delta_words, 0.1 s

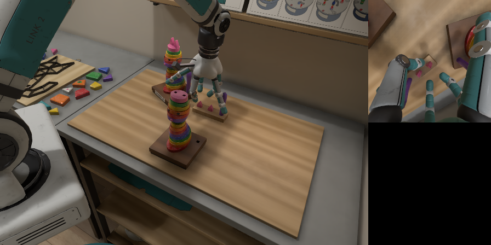R 70 488 725, -7 100 5, 58 1 81, 47, tips 0 -31 147, 112 -36 129, 19 26 147, -18 26 147, -110 -35 132. Base. Camera 570, 2 65 76, 100 -3 0

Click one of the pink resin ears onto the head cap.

R down 9 away 1 tipaway 0 close 1i500500500m500500500r501499499l497499497 B500500500
